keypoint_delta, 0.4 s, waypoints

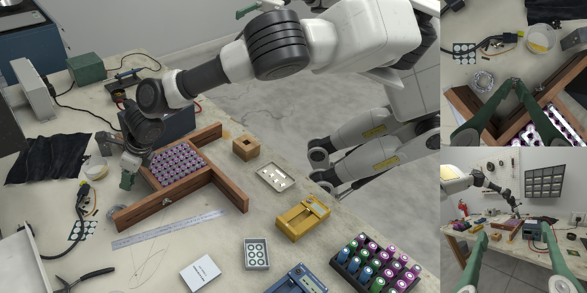R 125 459 1205, -49 7 -87, -87 -11 48, 124. L -270 700 629, -36 93 9, 23 0 97, 9. Camera 746, -1 67 74, 100 1 0

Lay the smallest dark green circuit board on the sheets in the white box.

R500500500 L523432500489500468506500475
